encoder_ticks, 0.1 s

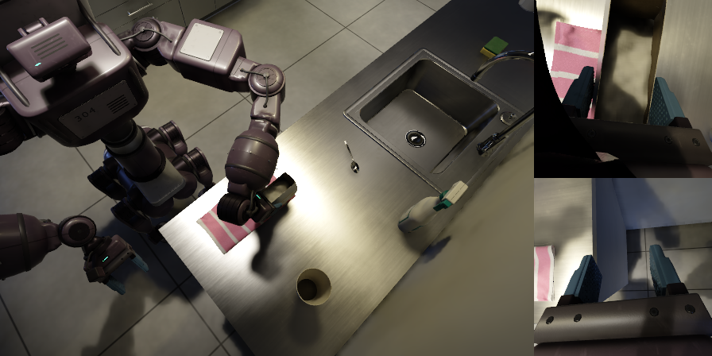R joints 121 73 -120 132 -146 55 107, 604 -200 154, 75 7 -65, 9 -100 0, 60. L joints 93 46 -81 88 70 -115 -32, 668 204 107, 0 64 -77, 100 -1 0, 65. Torso joints 213. Camera 886 -2 925, -30 28 -91, 67 74 0
3423,2875,684,3551,383,2671,3262,60,3102,2568,1131,3046,2849,738,1685,65,213

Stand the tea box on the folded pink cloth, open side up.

3424,2875,685,3551,383,2671,3262,60,3167,2534,1050,3087,2942,766,1778,63,213
